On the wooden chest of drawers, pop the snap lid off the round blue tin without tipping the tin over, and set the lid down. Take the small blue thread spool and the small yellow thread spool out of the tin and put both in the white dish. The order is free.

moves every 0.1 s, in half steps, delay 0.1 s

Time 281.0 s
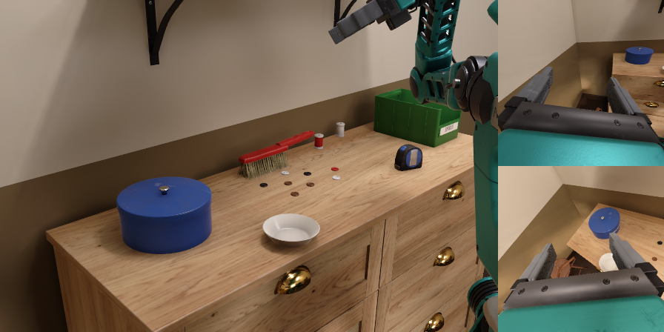C522 R540536489414550489502525597094e602568535 L530573317415507551551528581094e615622324

hold
R498506507
R493516518500500500495
R487532532
R482546546500500500491
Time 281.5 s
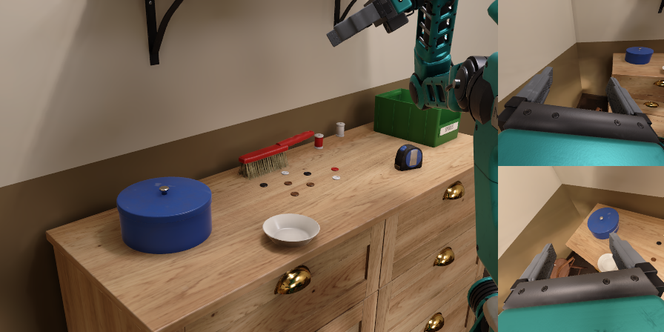C522 R539538491414550489502525597094e602572534 L530573317415507551551528581094e615622324

R472556556
R462562563502502499494
R455566563500502497500
R450566560502502496495
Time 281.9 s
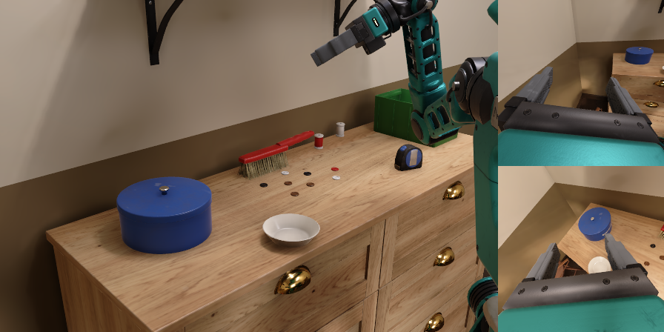C522 R532551504414550489502525597079e603589527 L530573317415507551551528581094e615622324

R442564556502502496500
R435562551502502493494
R429562543503504490500
R423558535503504490495
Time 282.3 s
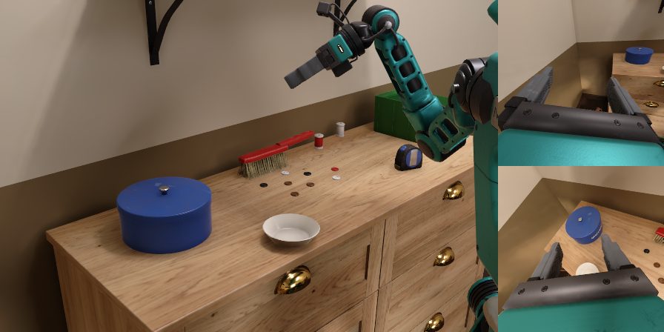C522 R519566516417555490504524597068e605597522 L530573317415507551551528581094e615622324

R416556525503504488500
R415554516505506486494
R420546507506506485500
R430538500504504485500e470422537
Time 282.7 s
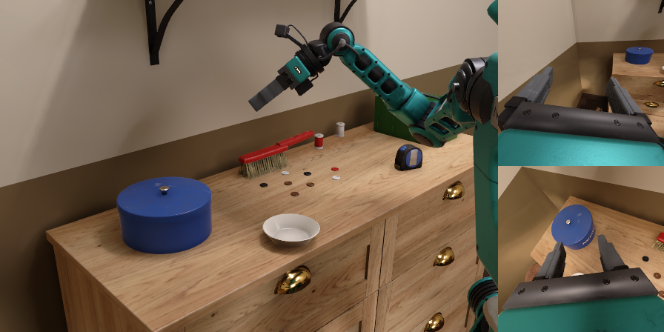C522 R501579520423563494510520597057e602590527 L530573317415507551551528581094e615622324

R438534497504506485495e468418534
R444532495505506486500e452450516
R448528494505506486500e432500493
R450524490504506485500e420530477
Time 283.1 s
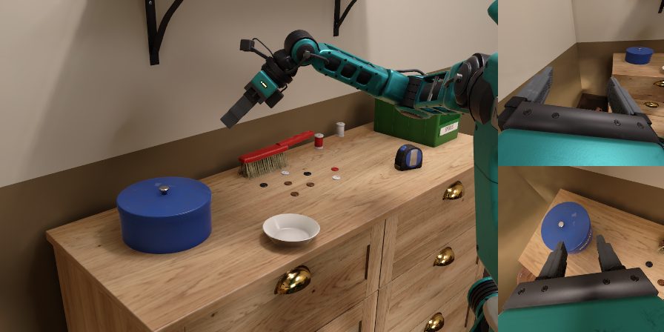C522 R487587520431572500515515598052e594576533 L530573317414507551551528581094e615622324

R444528482504506482496e409528468
R432538473506508478500e392522456
R425544463508510474500
R427544455509508471500
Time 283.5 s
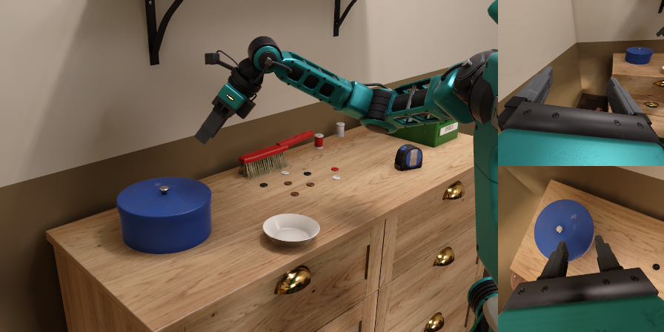C522 R474595515443582506522509597048e573582525 L530573317414507551551528581094e615622324

R431540451508508474500
R440534453505506486500
R450528460502502496500
R465522473
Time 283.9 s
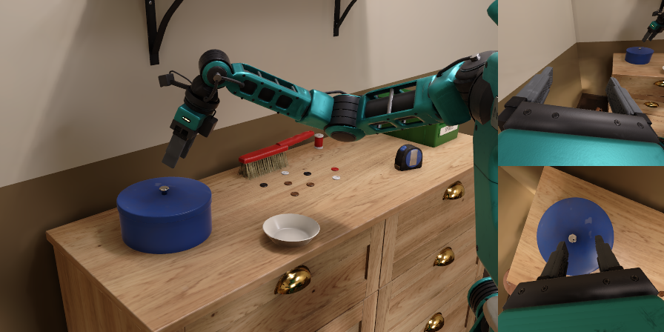C522 R459603504457589512527500596048e551582512 L529574317414507551551528581094e615622324

R480514483
R491506492
hold
hold
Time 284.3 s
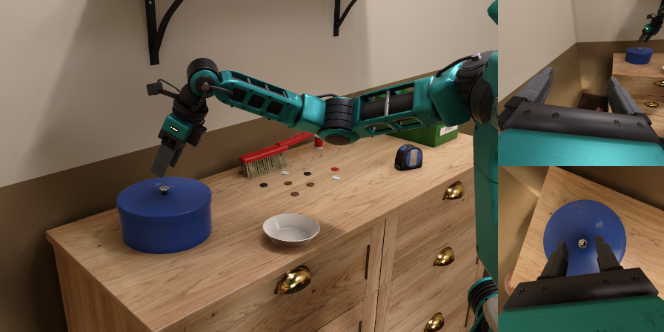C522 R455605501457589512527500596048e547582507 L530573317415507551551528581094e615622324

R498514501
R498530501
R496544501
R494548502500500500484
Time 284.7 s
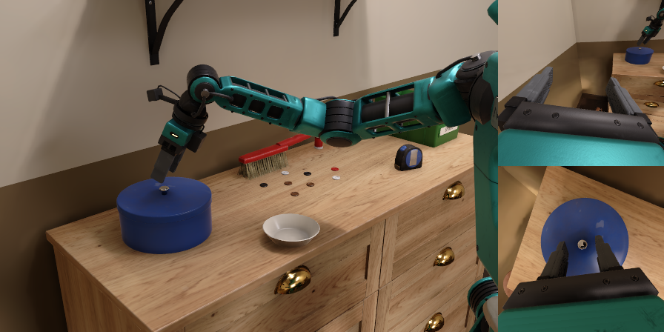C522 R455610501457589512527500596048e547583507 L530573317415507551551528581094e615622324

R494542502
R496532501
R497516500
hold
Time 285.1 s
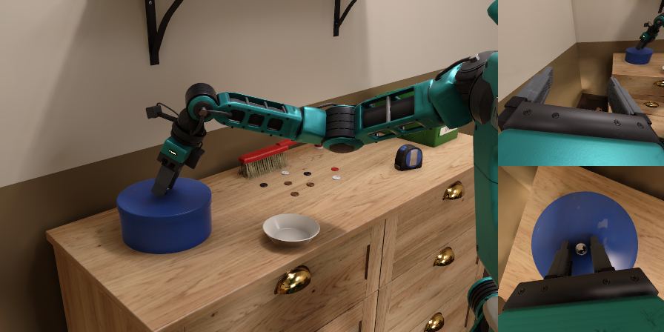C522 R454618501457589512527500596032e548586506 L530573317415507551551528581094e615622324

hold
R500500500500500500468
hold
hold
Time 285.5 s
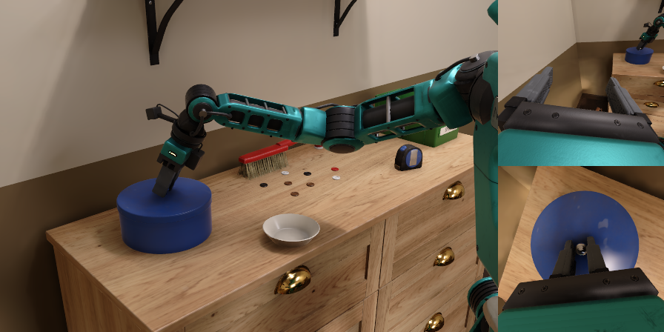C522 R454618501457589512527500596021e548586506 L530573317415507551551528581094e615622324

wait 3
R500496500
R500494500
R500488500
R502486499
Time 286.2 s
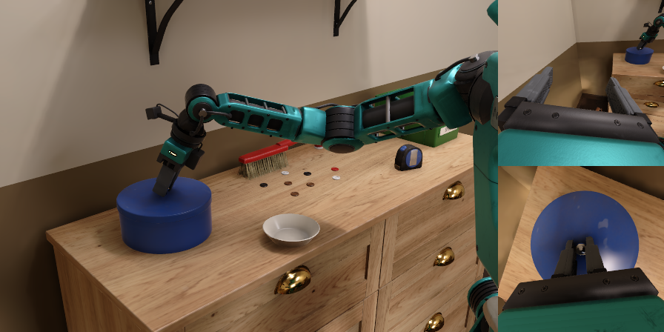C522 R454617501457589512527500596020e548586506 L529573317415507551551528581094e615622324

R500478500
R500470500
R500470500
R500476500
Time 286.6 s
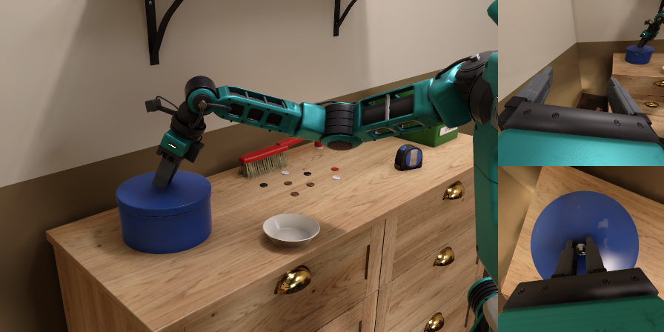C522 R454613501457589512527500596020e547584506 L529573317415507551551528581094e615622324

R500484500
R500494500
hold
hold
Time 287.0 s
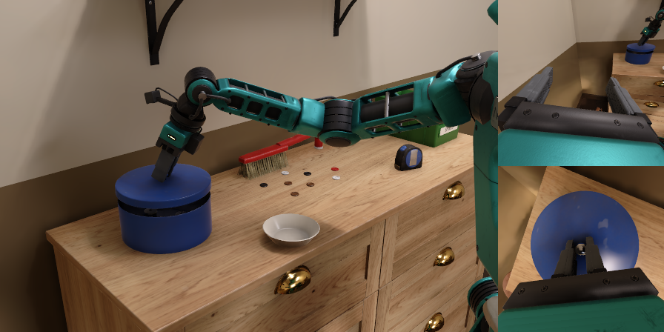C522 R454610501457589512527500596020e547583506 L529573317415507551551528581094e615622324

R513500510500504500500
R528500521500506500500
R546498535500510500500
R562498546499514498500e550514537
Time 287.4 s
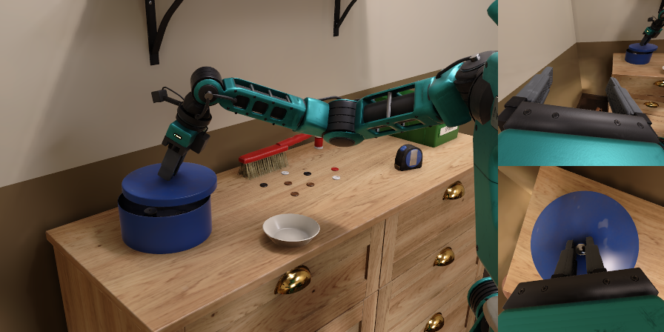C522 R458610504457589513530500595020e549584509 L529573317415507551551528581094e615622324

R575498557499518498500
R582500564500520500500
R586500566500520500500
R585498564499518498500
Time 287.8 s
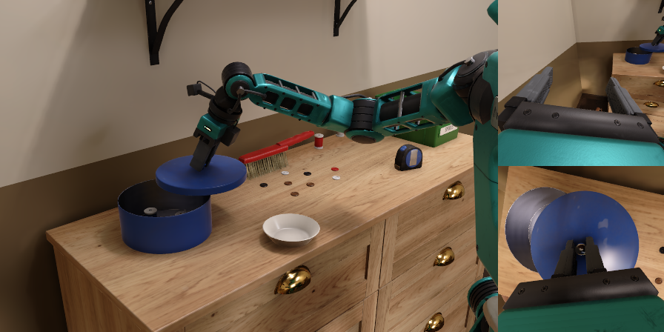C522 R475610517459589519543500590020e563586519 L529573317415507551551528581094e615622324

R583500565499520498500
R581508562500520500500
R562540546502514499500
R537572530502508499500
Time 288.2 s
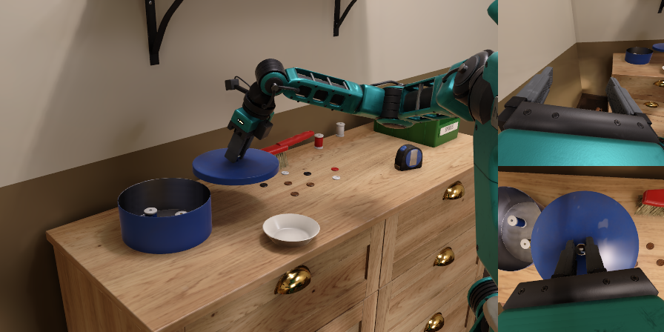C522 R493611531462589525555500583020e582581529 L530573317415507552551528581094e615622324

R517588512
R505584504
R500568500
R500548500
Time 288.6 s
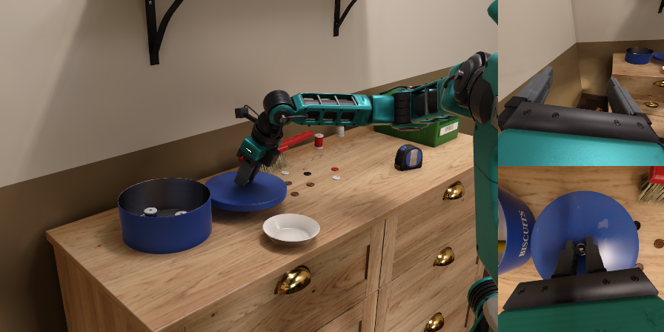C522 R496630533463589526557500582020e589583530 L530573317415507551551528581094e615622324

R502532499
R502520499
R500510500
hold
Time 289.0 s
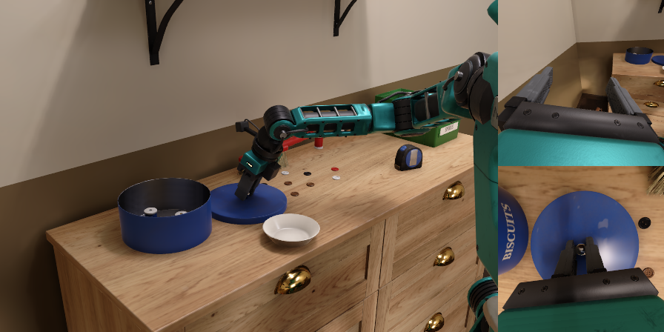C522 R496636533463589526557500582020e590586528 L530573317415507551551528581094e615622324

hold
hold
R500502500500500500526
hold
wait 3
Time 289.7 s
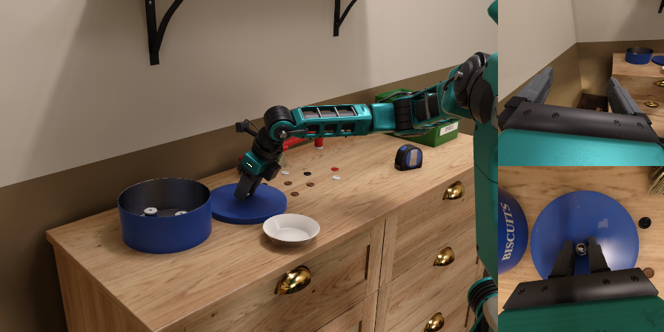C522 R496636533463589526557500582031e590586528 L530573317415507551551528581094e615622324

hold
hold
hold
R500492500
R500480500
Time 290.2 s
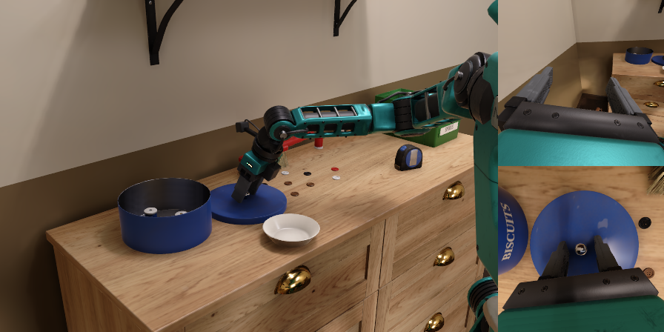C522 R496636533463589526557500582046e590586528 L530573317415507551551528581094e615622324

R498458501
R497438500
R492422493500498500500
R481414482500496500500
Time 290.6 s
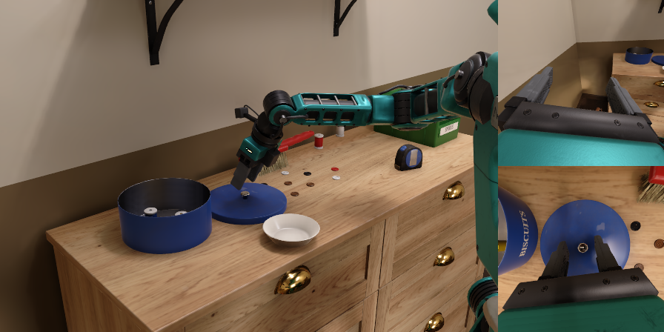C522 R496625533463589526557500582046e589583530 L530573317415507551551528581094e615622324

R465422466500490500504
R445446449499484498500
R433470437499482498508
R427486432500480500500
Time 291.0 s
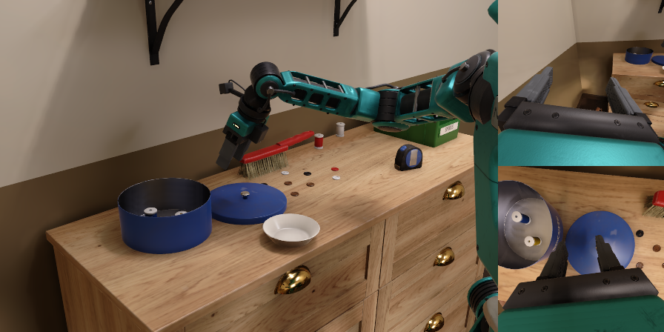C522 R486611524461590522549500587054e579582527 L530573317415507551551528581094e615622324

R425496429501480502503
R426500428501480502500
R433502433500482500500
R440502443500484500500
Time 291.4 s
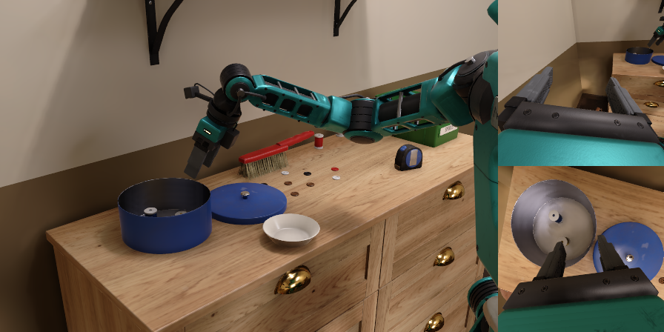C522 R470610509459590516536500593057e562586518 L529573317414507551551528581094e615622324

R451500454498486501503
R467500469500490503500
R482500483501494502500
R492500493500498500500
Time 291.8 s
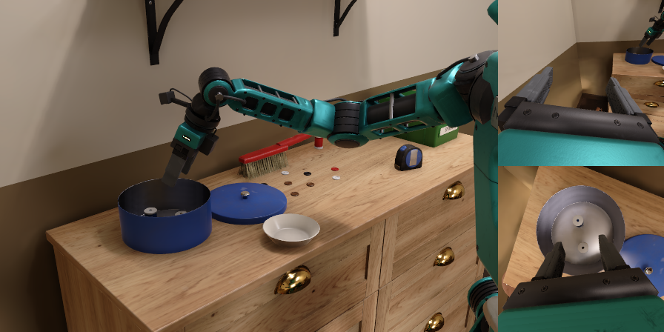C522 R461610500457589512527500596060e552585510 L530573317415507551551528581094e615622324

hold
hold
R504516499500500500497
R509532498499500498492e510520497
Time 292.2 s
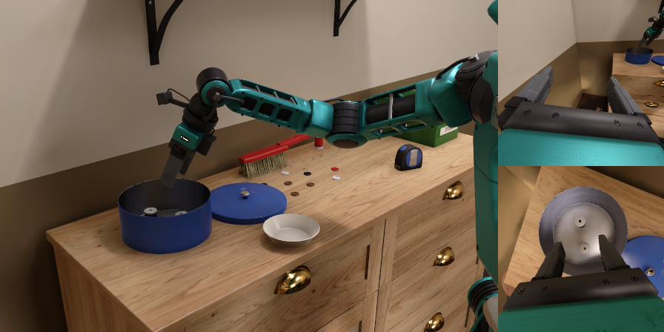C522 R460610499457589512527500596060e551585510 L530573317415507551551528581094e615622324

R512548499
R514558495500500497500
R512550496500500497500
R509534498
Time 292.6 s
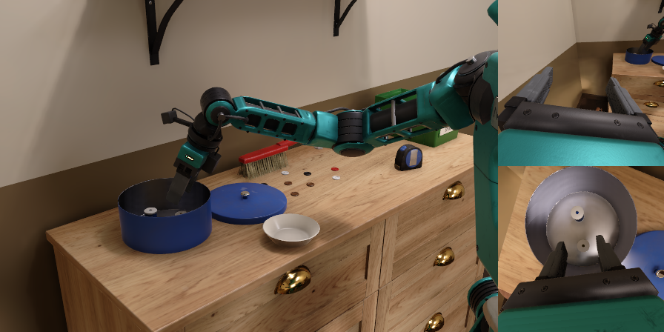C522 R463621499459590512527500596052e554590509 L530573317415507551551528581094e615622324

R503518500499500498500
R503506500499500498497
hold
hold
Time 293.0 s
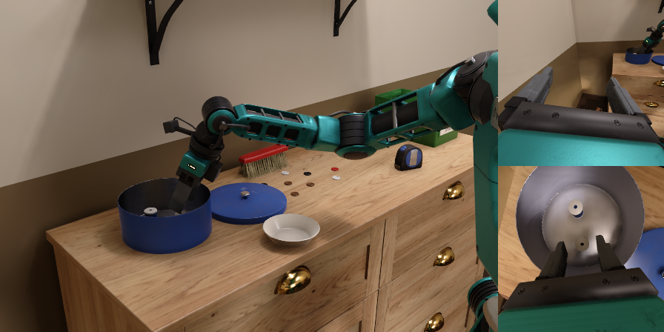C522 R464624499459591511527500596052e556591509 L529573317415507551551528581094e615622324

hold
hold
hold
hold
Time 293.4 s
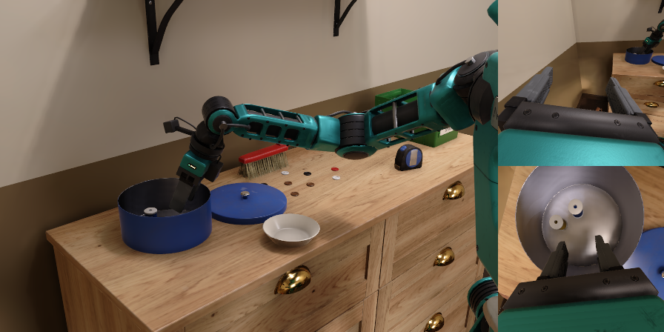C522 R464624499459591511527500596049e556591510 L530573317415507551551528581094e615622324

hold
R485500494501498502500
R470500487501496502493
R452502476501494504500
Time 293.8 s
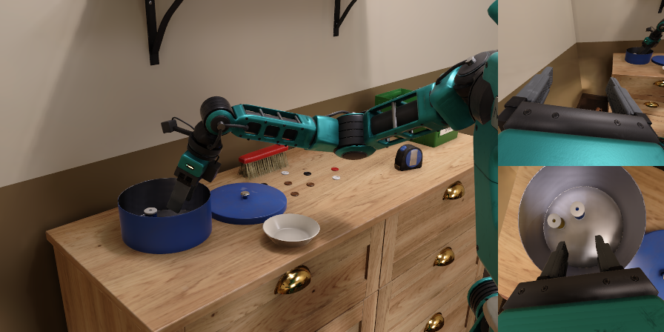C522 R462624498459590511526500597049e555591509 L530573317415507551551528581094e615622324

R439502471500492507488
R436508471502492506500
R442516476501494504500
R461530484500496503500
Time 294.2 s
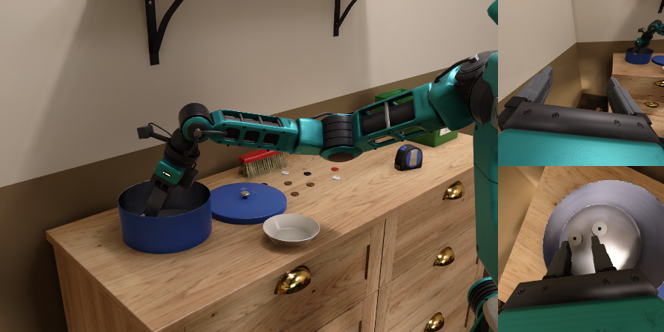C522 R449626492455589509520500598037e546589501 L530573317415507551551528581094e615622324

R481542494501498502500
R491540502
R495532504
R497518500
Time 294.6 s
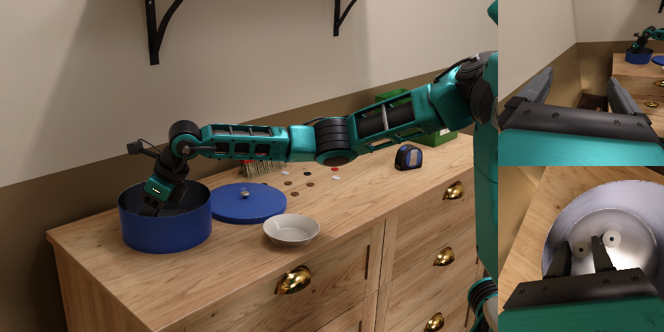C522 R445634491454588509519500598037e543589496 L530573317415507551551528581094e615622324

hold
hold
R500500500500500500463
hold
hold
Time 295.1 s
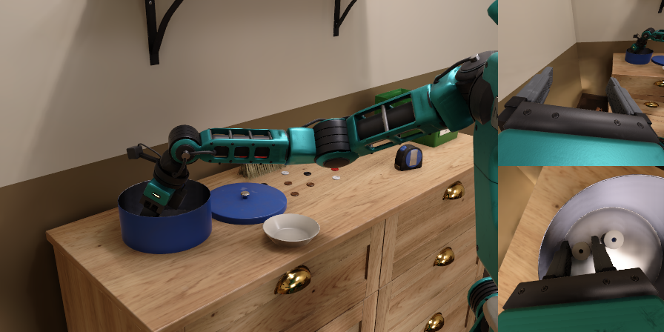C522 R444635491454588509519500598037e543590495 L530573317415507551551528581094e615622324

R500498500
hold
hold
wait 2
R500484500
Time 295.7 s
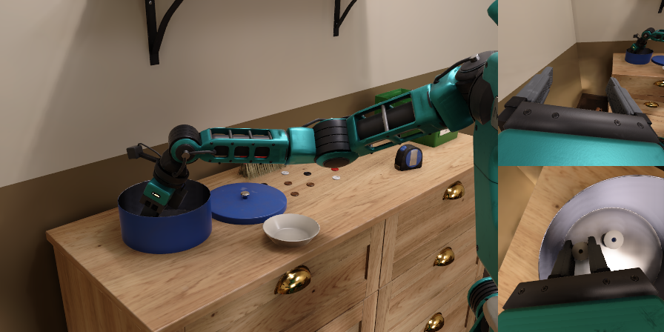C522 R444635491454588509519500598026e543590495 L530573317415507551551528581094e615622324

R500464500
R503440500
R511424502
R535418504500504500500
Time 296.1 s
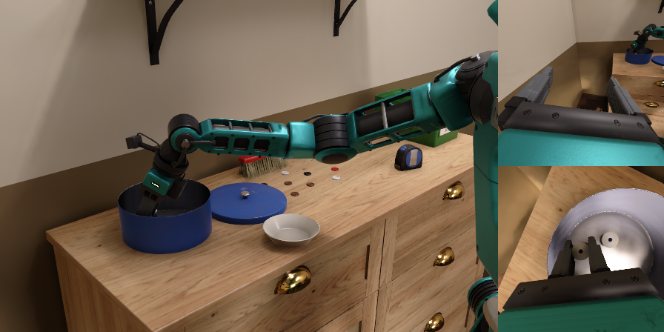C522 R444628491454588509519500598026e542588497 L529573317415507551551528581094e615622324

R560424503e531502542
R585450504499506498500
R601476505499508498500
R608494507499508498500
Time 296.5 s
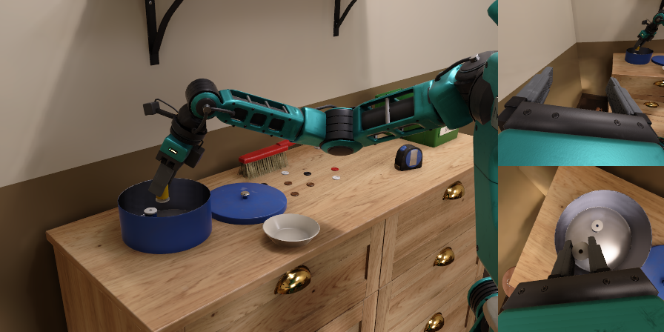C522 R457612491454588510522500598026e549587506 L529574317415507551551528581094e615622324

R609502506499508498500
R609504506500510497500
R609502506500510497500
R609502506499508498500e582494544
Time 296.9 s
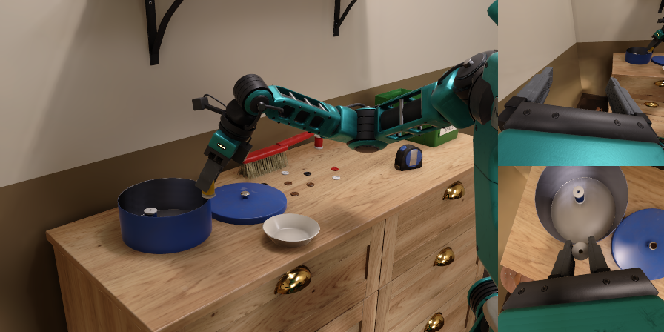C522 R480611493455588513529500596026e565590518 L529573317415507552551528581094e615622324

R609504506499508498500e585486541
R608512507500508500500
R602522506499508498500
R577542503499506498500
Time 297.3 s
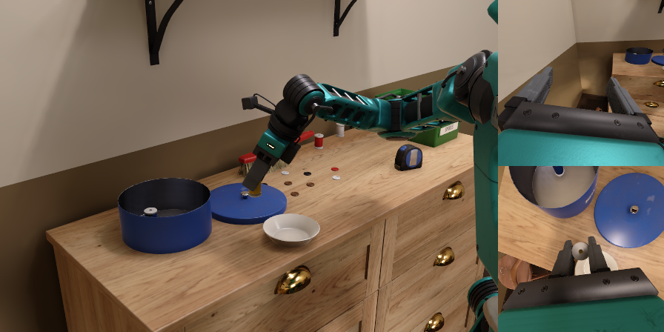C522 R504612494455588516534500594026e585586527 L529573317415507552551528581094e615621324

R548560501499504498500
R523556500
R507540500
R501520502
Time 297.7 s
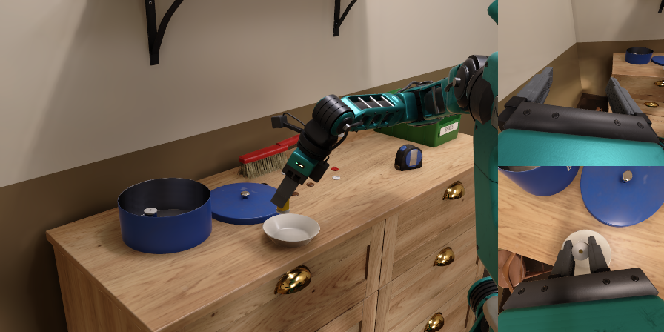C522 R516622494456588517537500593026e597581531 L530573317415507551551528581094e615621324

R500506500
R500500500
hold
R500502500
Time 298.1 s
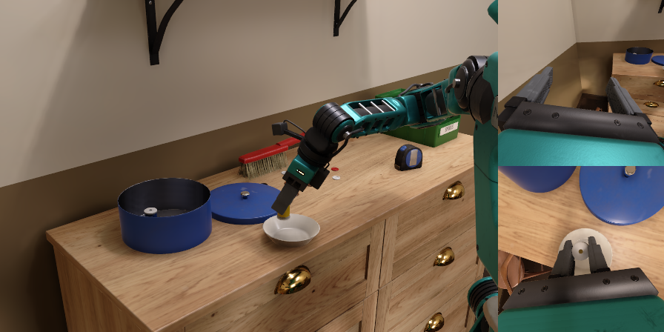C522 R516625494457588517537500593026e598582531 L530573317415507551551528581094e615621324

R500514500
R498528501
R498536501
R500540500
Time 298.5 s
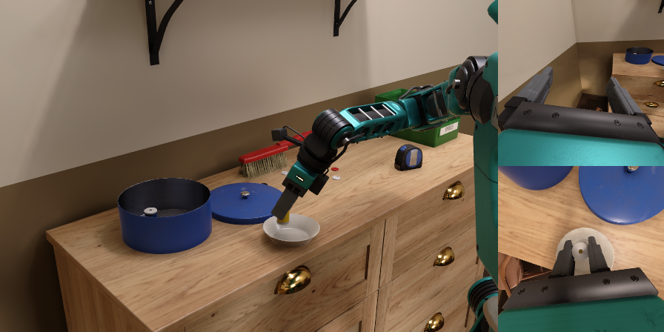C522 R516629495457588517537500593026e598583530 L530573317415507551551528581094e615621324

R500534500
R500522500
R500510500
hold
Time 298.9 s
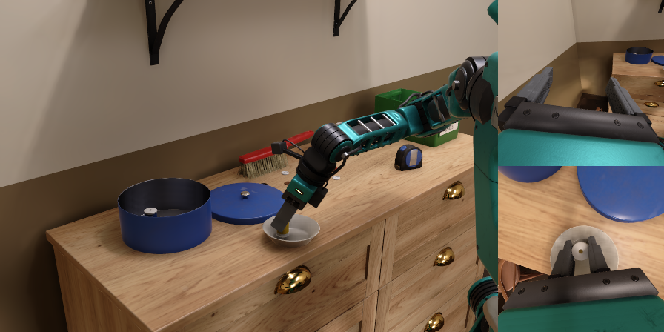C522 R516635495457588517537500593026e599586529 L530573317415507551551528581094e615621324

hold
R500500500500500500522
hold
hold
hold
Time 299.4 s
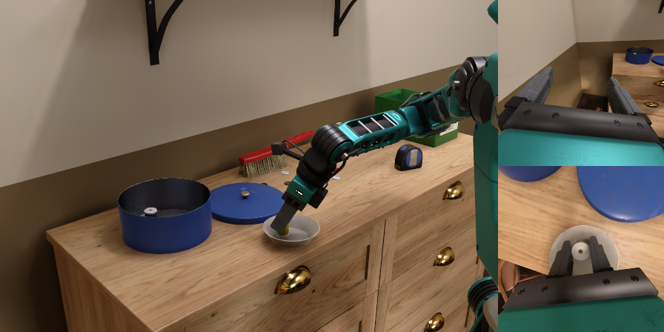C522 R516635495456588517537500593036e599586529 L530573317415507551551528581094e615621324

hold
hold
R500498500
R500486500
R497470500
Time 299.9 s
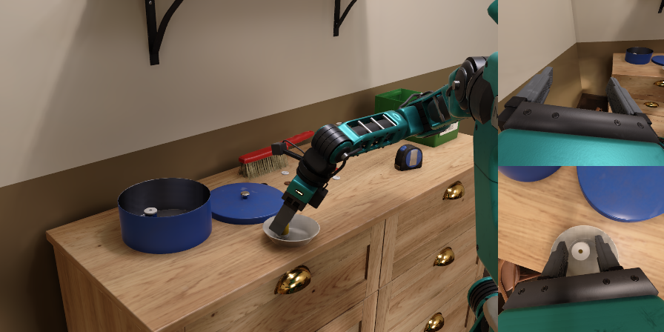C522 R516635495457588517537500593048e599586529 L530573317415507551551528581094e615621324

R493450500
R482436503
R459432505500498500500
R436440508
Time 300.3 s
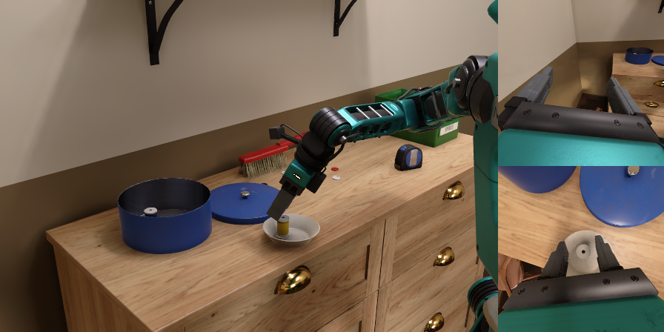C522 R514625495456588517537500593048e596584530 L530573317415507551551528581094e615621324

R417462509502496499500
R406482510
R401494511500496500500
R402500513500494503500
